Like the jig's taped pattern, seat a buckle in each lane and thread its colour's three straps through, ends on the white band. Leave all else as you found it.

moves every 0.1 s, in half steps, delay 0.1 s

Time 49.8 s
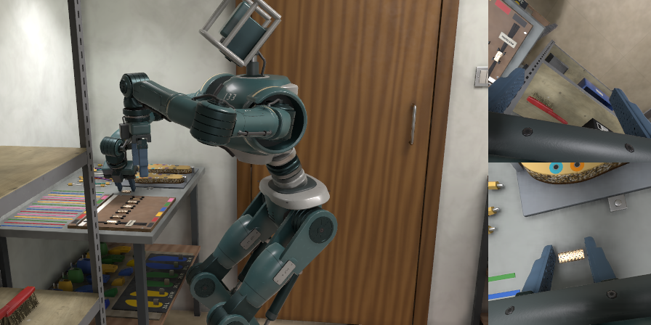C515 R394643696506585552599500488039e417575735 L432590574500600500533500406110e483550520

R498488499494480500500
R496496499488468499500
R494496498486458498500
R495496496484454498500
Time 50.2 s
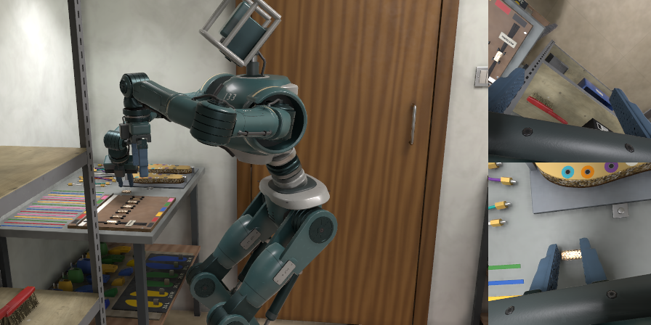C515 R393640696499587548600500503027e419573739 L432590574500600500533500406110e483550520

R495498496482452497500
R497498497483450495500
R499496498483450493500
R499496496486450492500
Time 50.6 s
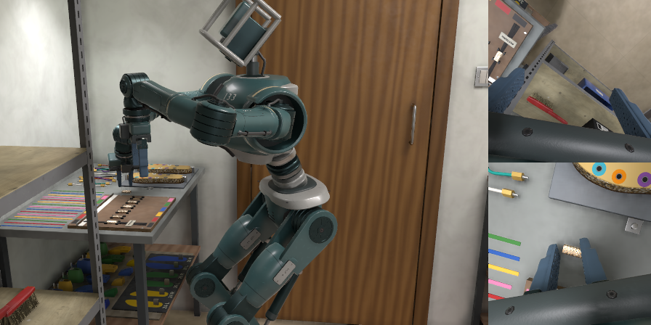C515 R392639695486593535593500537027e424570746 L432590574500600500533500406110e483550520

R499496496486450490500
R499496496486450490500
R501496496487452488500
R501496496487450486500
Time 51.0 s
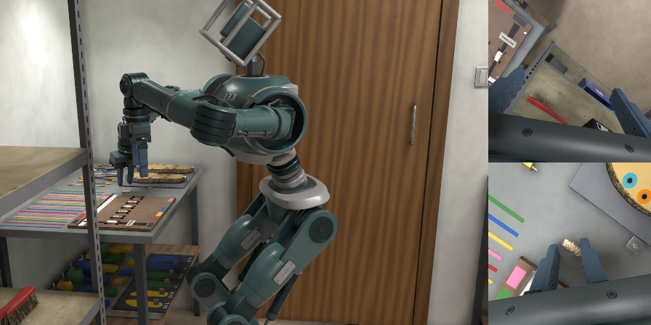C515 R392638695483597519573500568027e430568753 L432590574500600500533500406110e483550520

R501496496490450485500
R502496499492450485500
R504496499492450483500
R504496499494454484500
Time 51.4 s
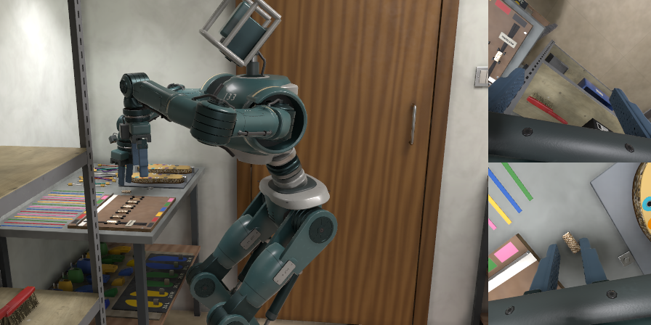C515 R393637694489599506545500590027e434567756 L433590574500600500533500406110e483550520

R502496499496460486500
R502498499497468489500
R502498501498480493500
R502500501501490498500
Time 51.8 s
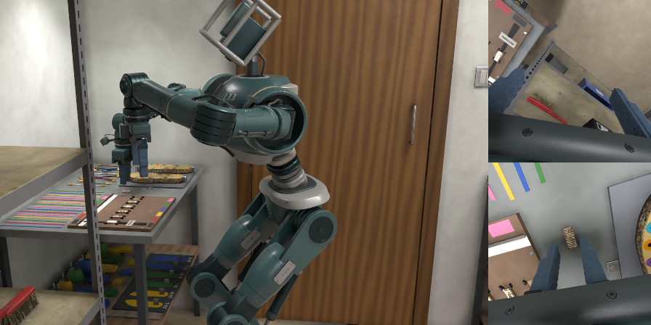C515 R393636694498600500516500599027e434567756 L433590574500600500533500406110e483550520

hold
hold
hold
R500510500501500498494
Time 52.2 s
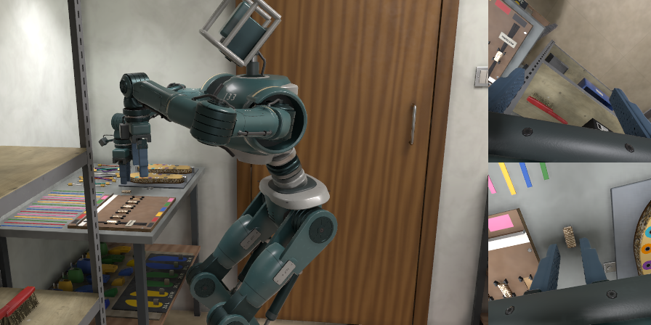C515 R394636694499600500512500599027e434567756 L433590574500600500533500406110e483550520

R500522500
R500534500500502500500e495500496
R500538500
R500530500500502500500
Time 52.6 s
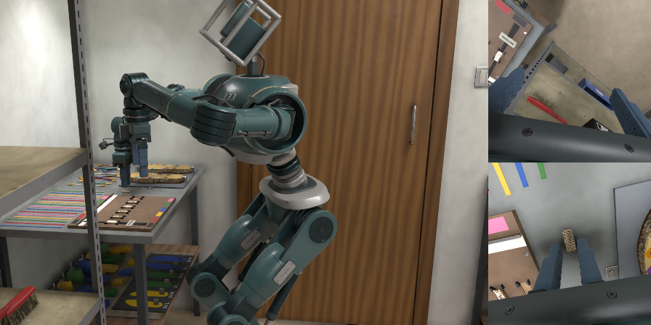C515 R394641694500600500512500599021e433567756 L432590574500600500533500406110e483550520

R500520500
R500510500
hold
hold
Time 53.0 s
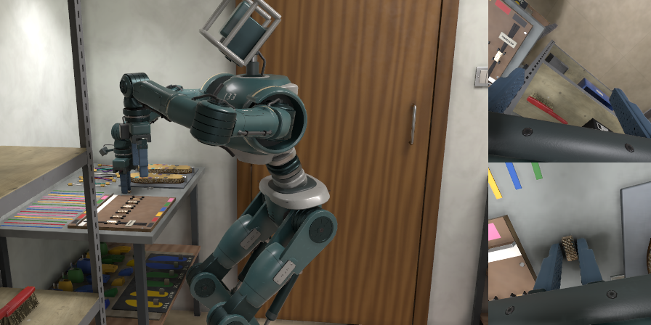C515 R394645694500600500513500599021e433568755 L433590574500600500533500406110e483550520

R499500502500500500489
hold
hold
hold
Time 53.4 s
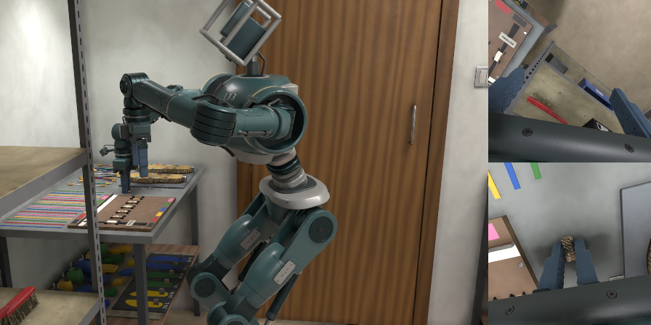C515 R394645694500600500513500599013e433568755 L433590574500600500533500406110e483550520

hold
R500498500500500500496
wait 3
R501484498
R501468496
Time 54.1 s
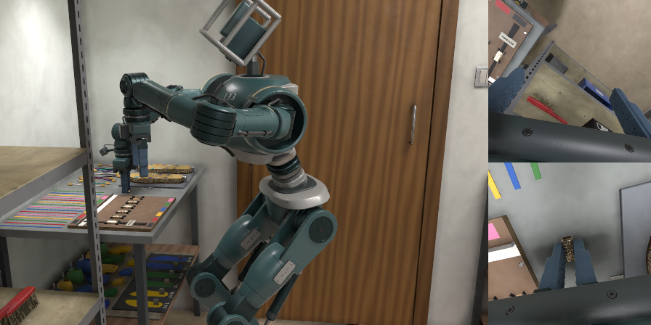C515 R394645694500600500513500599013e433568755 L432590574500600500533500406110e483550520

R508464488
R512470479
R514478471
R517484468
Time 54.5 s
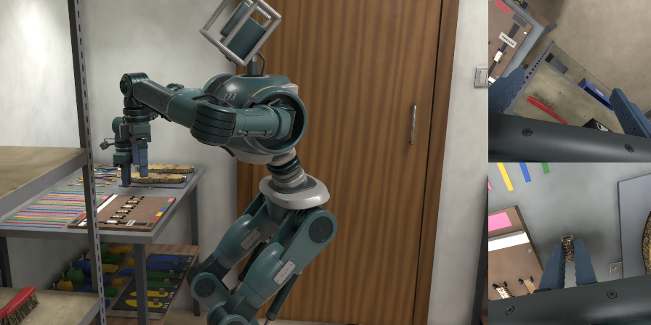C515 R395639692500600500513500599013e433567755 L433590574500600500533500406110e483550520

R524488461
R528490454500498500500
R522494458
R517500468
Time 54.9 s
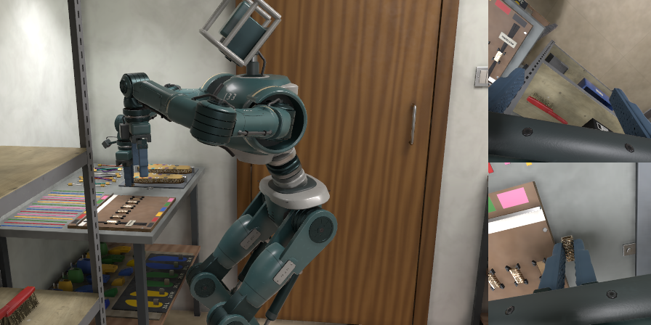C515 R400636684500600500513500599013e429567752 L433590574500600500533500406110e483550520

R522508460
R529516448
R529518450
R521518462498498499500e478506473
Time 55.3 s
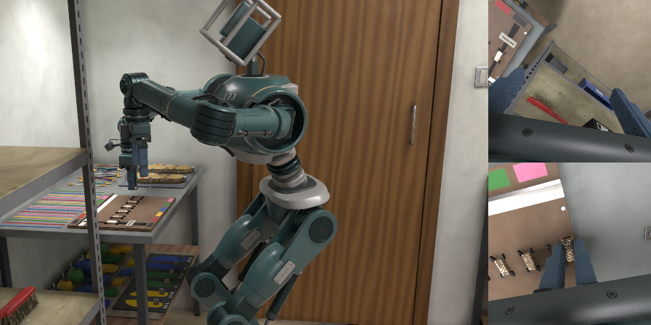C515 R405637675500600501512499599013e424569746 L433590574500600500533500406110e483550520

R512510480
hold
hold
hold
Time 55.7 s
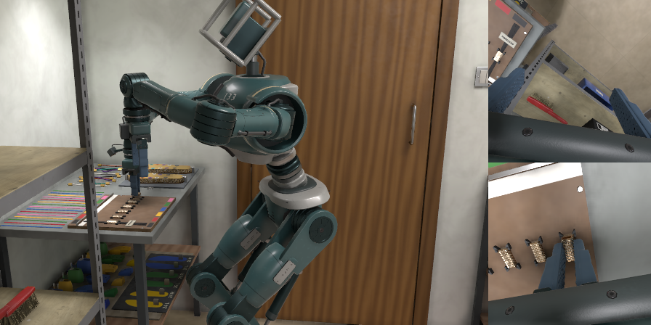C515 R408639670500600500512500599013e421570743 L433590574500600500533500406110e483550520

R502502501
R504506499
R506510500
R504510499
R500510500
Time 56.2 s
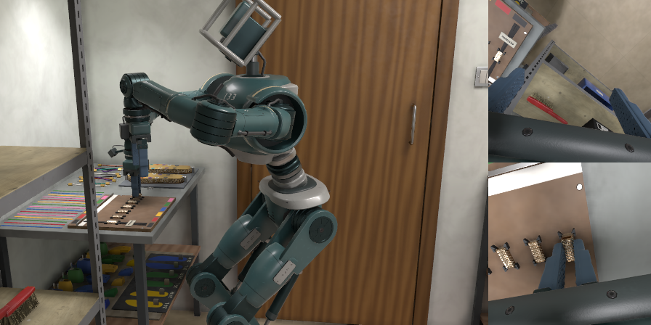C515 R408640670500600500512500599013e421570743 L432590574500600500533500406110e483550520

R500512500
R500512500
R500512500
R500512500
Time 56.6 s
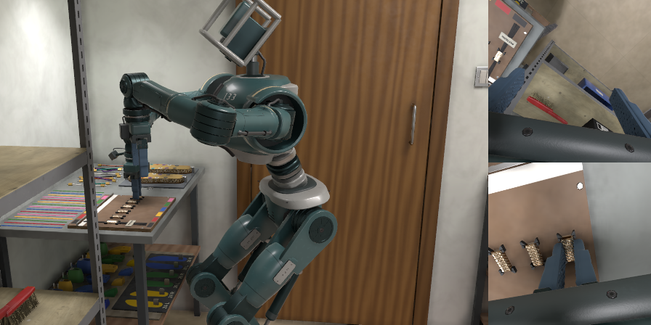C515 R409643670500600500512500599013e421571742 L432590574500600500533500406110e483550520

R500500500
hold
hold
hold
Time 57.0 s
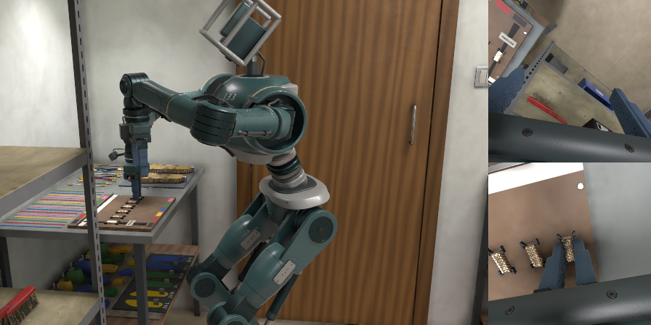C515 R409643669500600500512500599013e421571742 L432590574500600500533500406110e483550520

hold
hold
R500500500500500500510
R500500500500502500507
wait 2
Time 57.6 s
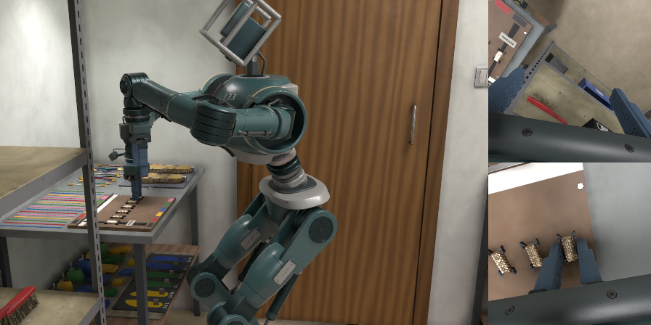C515 R409643669500600500512500599020e421571742 L433590574500600500533500406110e483550520

R499498502
R495486503
R493474504500500500495
R488472507
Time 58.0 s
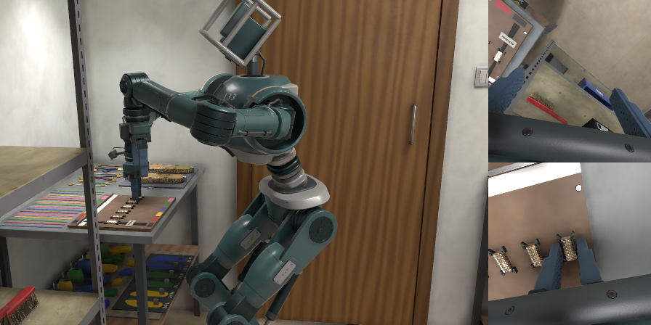C515 R408641670500600500513500599016e421571743 L432590574500600500533500406110e483550520

R482478512
R472482517
R460484524
R437486538
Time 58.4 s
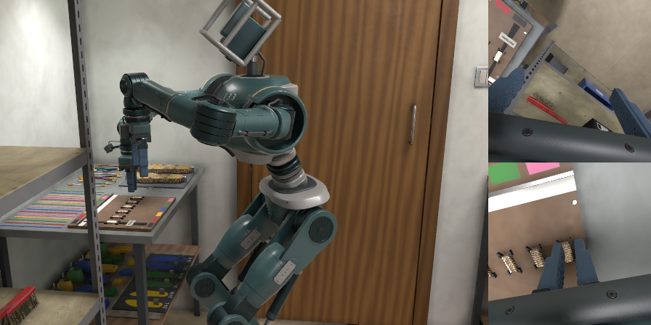C515 R403637673500600500512500599015e423569745 L433590574500600500533500406110e483550520

R419488550502502501500
R404494560
R399498563
R404506560
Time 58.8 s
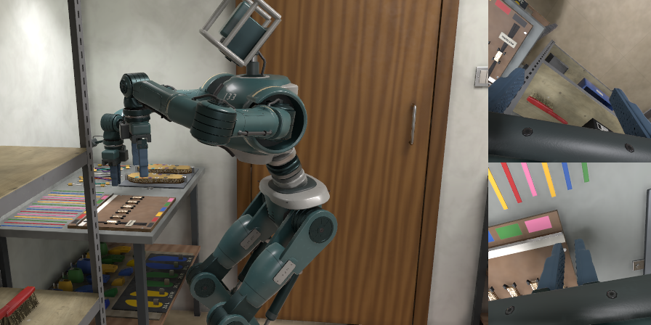C515 R386635683500600500513500599015e424567747 L433590574500600500533500406110e483550520

R414514553
R437520538
R457518525501502502500
R478510512
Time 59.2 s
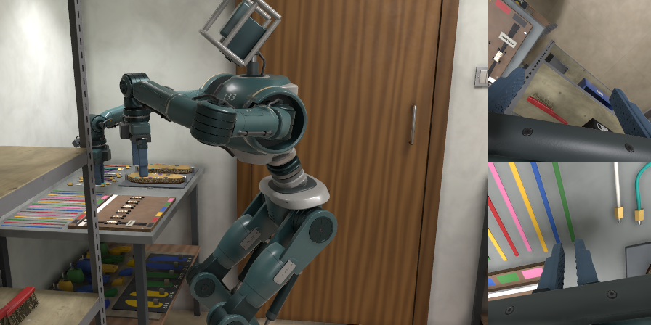C515 R370637693501600500514500599015e423568745 L432590574500600500533500406110e483550520

hold
R500502500500500500500
hold
hold
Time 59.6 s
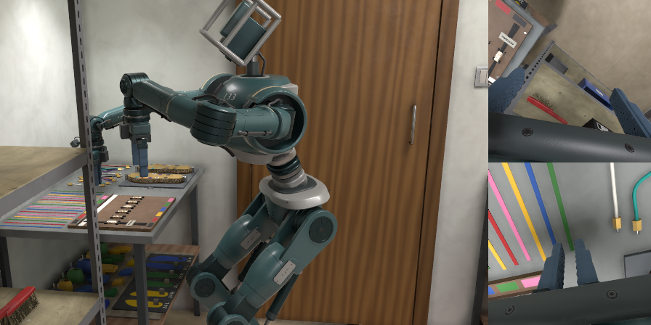C515 R368638694500600500514500599015e422569745 L433590574500600500533500406110e483550520

R502510499
R502524499
R504532501
R502532501e499502498
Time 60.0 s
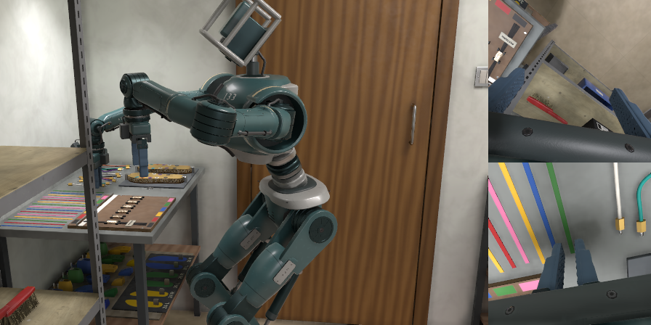C515 R368642694500600501514499599015e422570744 L433590574500600500533500406110e483550520

R502524501
R500516500
R500510500
hold
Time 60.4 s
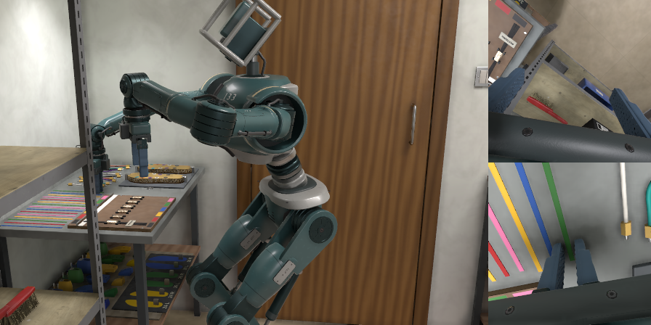C515 R368646694500600500514500599015e422570744 L433590574500600500533500406110e483550520

hold
R500506500500500500493
hold
hold
hold
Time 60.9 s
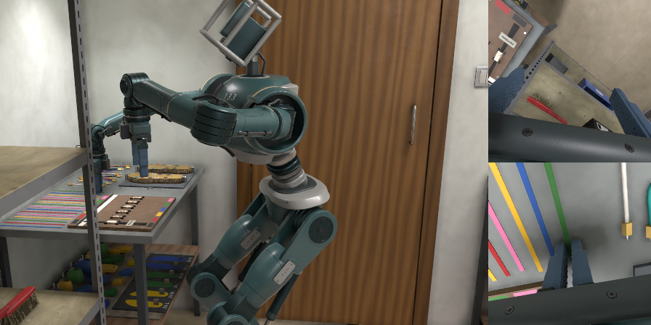C515 R368646694500600500514500599008e422570744 L433590574500600500533500406110e483550520

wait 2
R504486501
R510464501
R519426497
R533402495
R553390490
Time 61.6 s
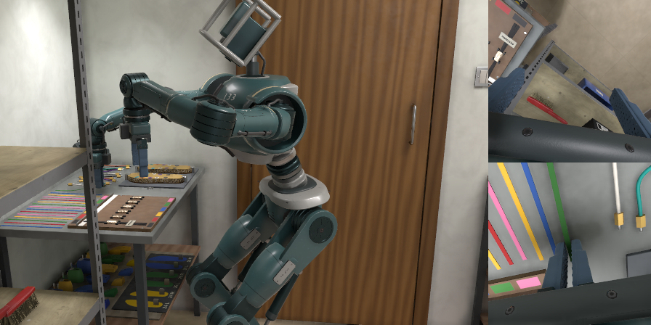C515 R371638694500600500514500599008e424568746 L432590574500600500533500406110e483550520

R573394485
R586400476
R593412464499500498500
R599436445499500496500
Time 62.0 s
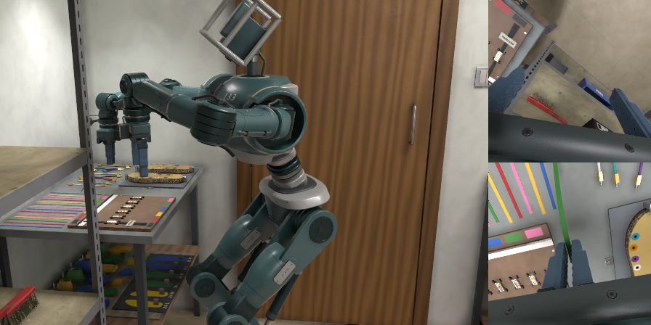C515 R384616691499600500514500599008e429562752 L433590574500600500533500406110e483550520

R602462425500500494500e480484482
R602482410500498494500e461484460
R600494404500498494500e450488449
R598500403500498494500e442492432
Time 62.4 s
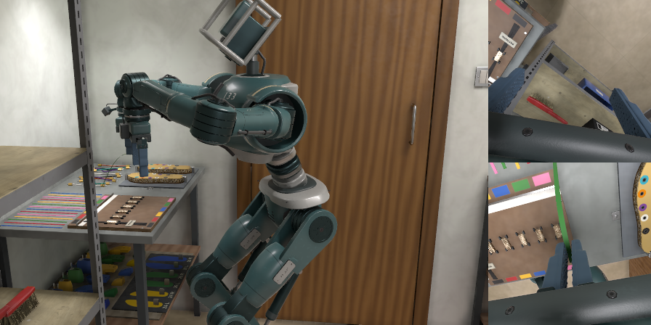C515 R406606677501600500514500599008e426558749 L433590574500600500533500406110e483550520

R597502407498498493500e443490422
R586510424498498493500
R572518445498500491500
R549522468498500491500
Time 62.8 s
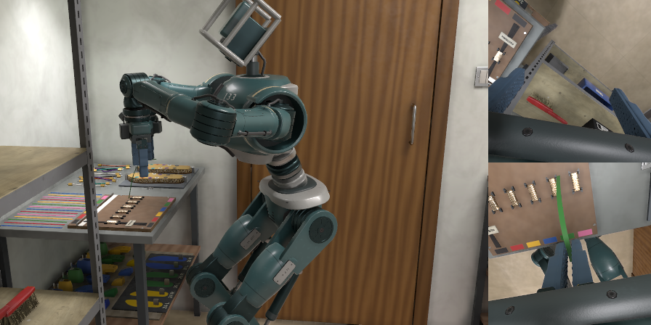C515 R425606659505600500512500599008e415557734 L433590574500600500533500406110e483550520

R533524486498500493500
R537540494497500489500
R550560493497500482500
R561580490496500476500
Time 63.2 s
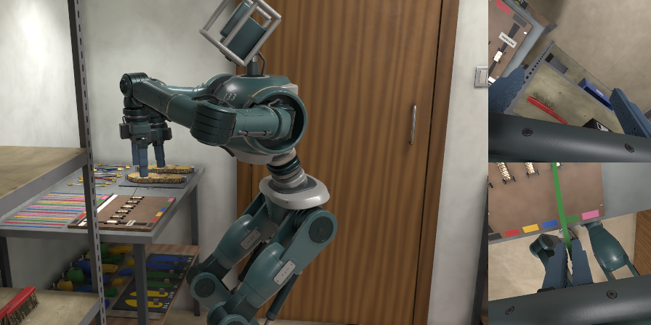C515 R434612655511599499513500599008e412560729 L433590574500600500533500406110e483550520

R565588491497500474500
R554572492498500479500
R535546495497500487500
R515522498498500493500
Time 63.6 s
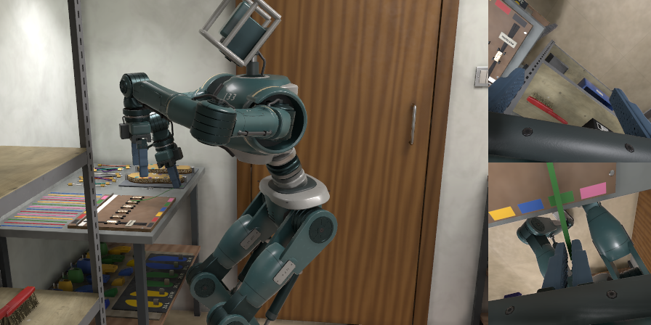C515 R447629653528596497512499599008e412572728 L432590574500600500533500406110e483550520

R506508500
R500500500
hold
hold
hold
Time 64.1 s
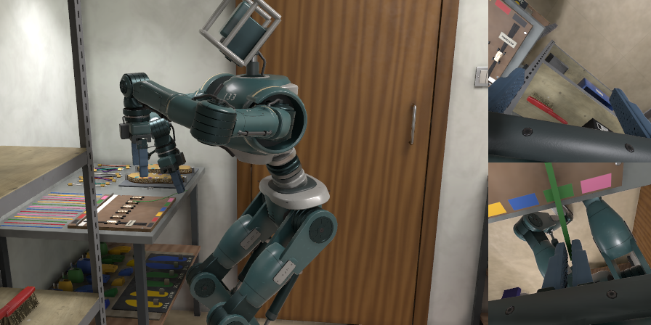C515 R449632653531595496512500599008e413574728 L433590574500600500533500406110e483550520

R513506497
R526512497
R535516495e493506481
R533516495e493508481
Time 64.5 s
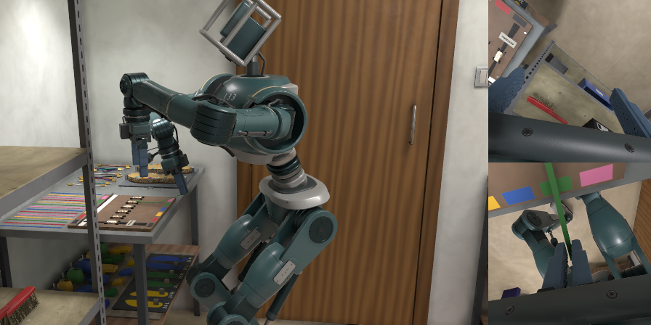C515 R452633652531595496512500599008e412575726 L433590574500600500533500406110e483550520

R518514497499500502500
R500512500501500504500
R487510503500500506500
R480512505502500507500
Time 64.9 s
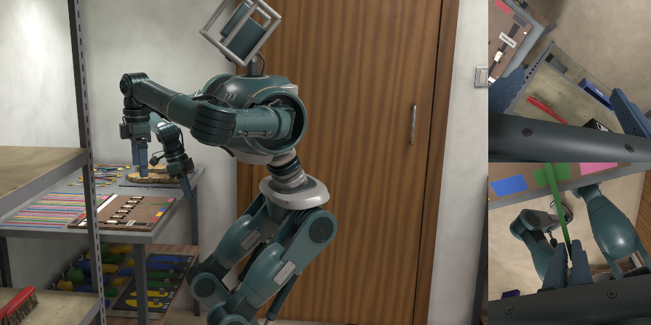C515 R455636652528596497512500599008e411576724 L433590574500600500533500406110e483550520

R474512505502500509500
R470512504501500511500
R463514504501500513500
R457516506502500515500
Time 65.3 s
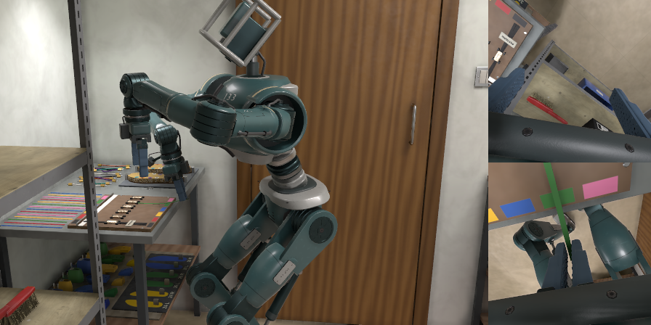C515 R449639653522598497512500599008e412576725 L432590574500600500533500406110e483550520

R457514506502500515500
R457510505503500513500
R453508505502500515500
R448506508501500517500
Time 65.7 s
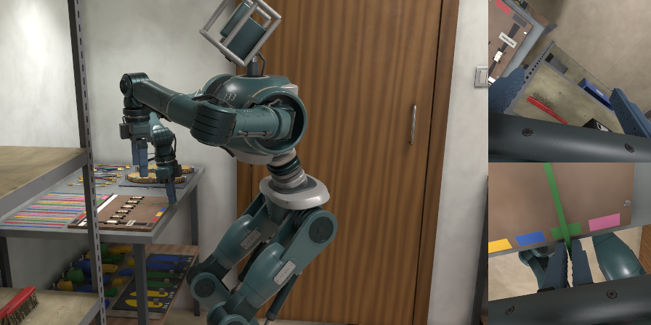C515 R440641654512599499512500599008e412575726 L433590574500600500533500406110e483550520

R448506508501502517500
R452504507502500515500
R472502504502500509500
R489500501
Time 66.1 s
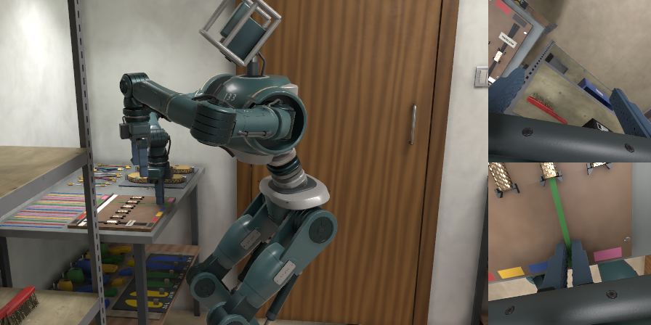C515 R430643655501600500513500599008e413574728 L432590574500600500533500406110e483550520

hold
R500500500
R500500500500500500507
hold
hold
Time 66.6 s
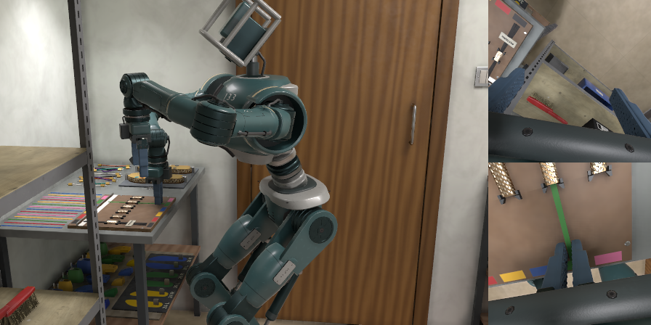C515 R429643655500600500513500599012e413574728 L433590574500600500533500406110e483550520

hold
R498498499
R487488503
R473478507
R468472512
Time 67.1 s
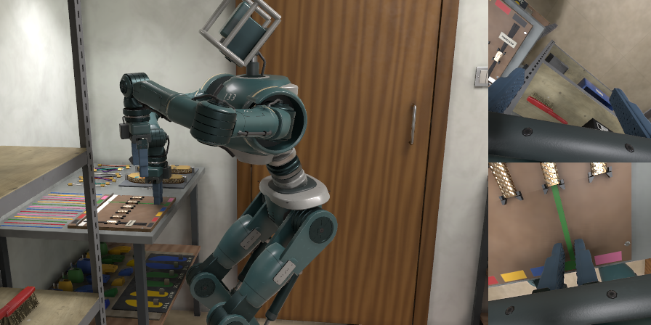C515 R428642655500600500513500599015e413573728 L433590574500600500533500406110e483550520

R468474516
R467478522
R463484529
R439488539e522480539
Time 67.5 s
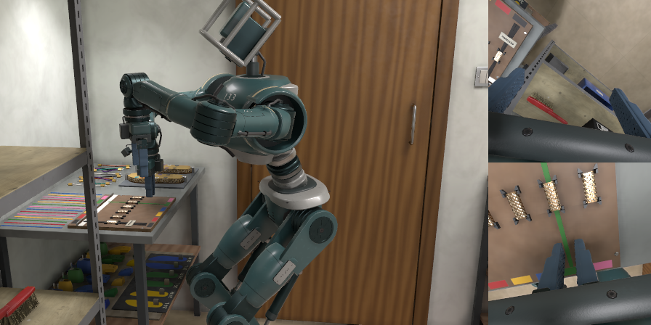C515 R421636659500600500513500599015e415569733 L433590574500600500533500406110e483550520

R413494550e525480538
R391498561
R386500565
R384498565501502502500
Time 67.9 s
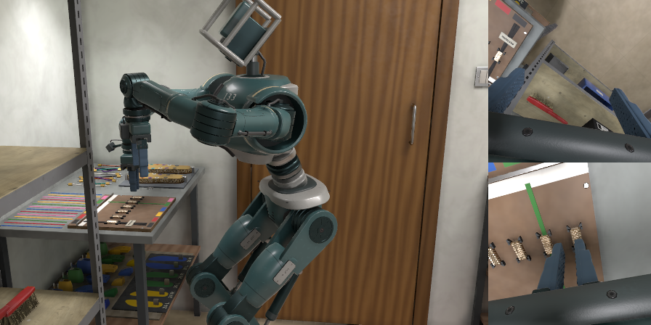C515 R404635669501600500513500599015e420566742 L433590574500600500533500406110e483550520

R383500562
R389506560
R399514557500500500500
R426518541
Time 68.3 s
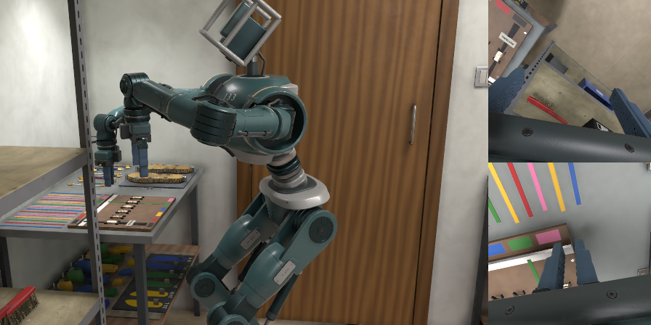C515 R380635682500600500514500599015e421566744 L433590574500600500533500406110e483550520

R453518526
R478512511
hold
hold
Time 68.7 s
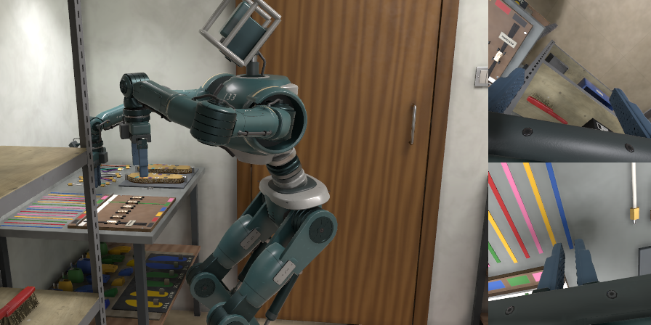C515 R368638688500600500514500599015e420567742 L432590574500600500533500406110e483550520

hold
hold
R500512500
R500524500
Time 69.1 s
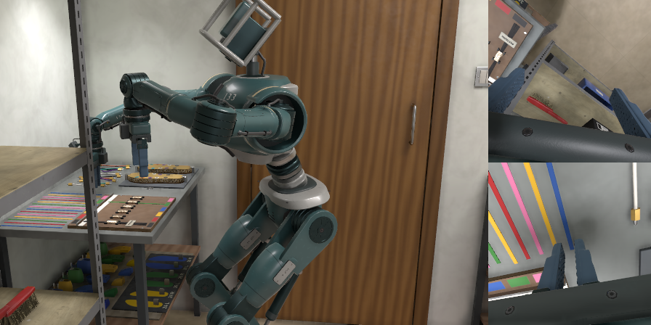C515 R368638688500600500514500599015e420567741 L432590574500600500533500406110e483550520

R500530500500498500500
R500528500
R500524500
R500518500
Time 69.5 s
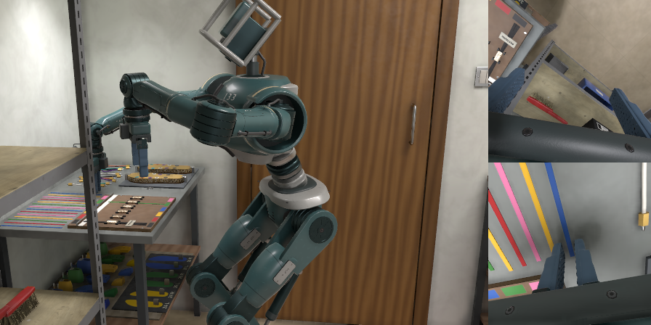C515 R368644688500600500513500599015e420569741 L433590574500600500533500406110e483550520

hold
hold
R500502500500500500493
hold
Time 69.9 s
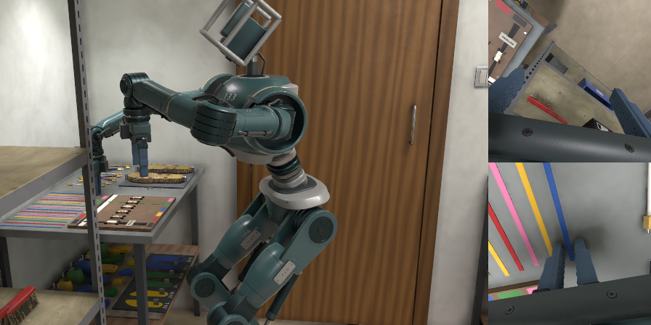C515 R369646688500600500513500599015e419570740 L433590574500600500533500406110e483550520

hold
hold
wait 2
R504486501
R508466500e502480507
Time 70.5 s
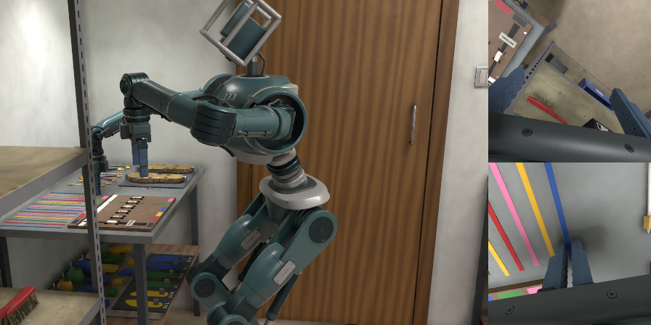C515 R369646688500600500513500599008e419570740 L433590574500600500533500406110e483550520

R516432496
R529410494
R550398493
R567398490
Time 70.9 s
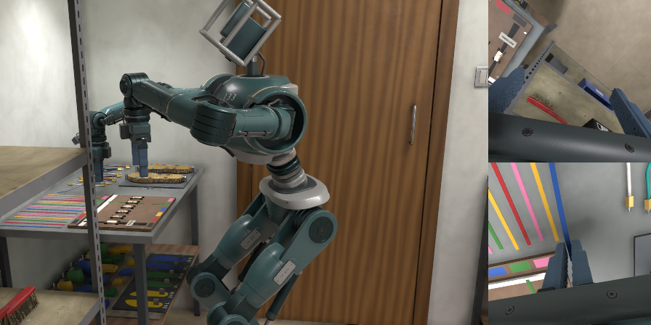C515 R373631687499600500513500599008e421565744 L432590574500600500533500406110e483550520

R580402481
R585410470
R588432452
R590454432
